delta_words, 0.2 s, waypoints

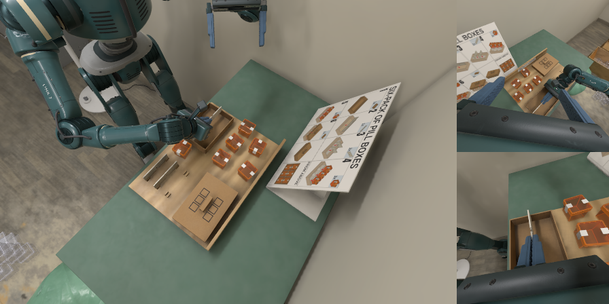R -22 672 446, 44 65 61, 81 0 -58, 2. L 51 380 488, 8 67 -74, -99 10 -2, 110. Camera 739, 7 90 44, 100 -8 0

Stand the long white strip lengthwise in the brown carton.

R down 12 near 2 tipaway 1 tipright 1 close 1 L right 0
